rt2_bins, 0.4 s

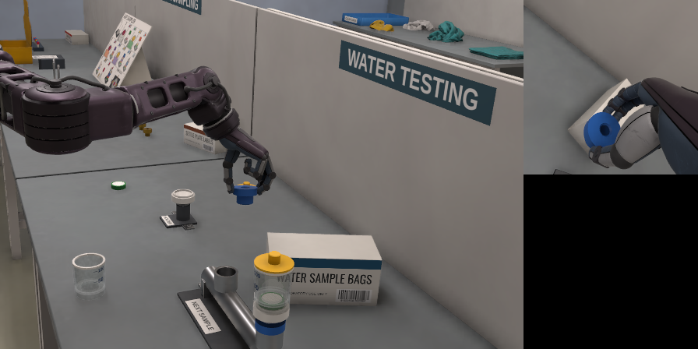R 416 -473 181, -6 -4 -100, 89 -45 -4, 37, tips 13 13 104, 20 63 105, 5 62 105, -9 35 48, -18 34 43. Base. Camera -270 -1314 607, 61 71 -35, 77 -64 5

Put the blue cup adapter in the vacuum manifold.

0 78 86 124 157 109 64 184 128 128 128 128 128 128 128 128 128 128 128 128 128 128 128 128 128 128
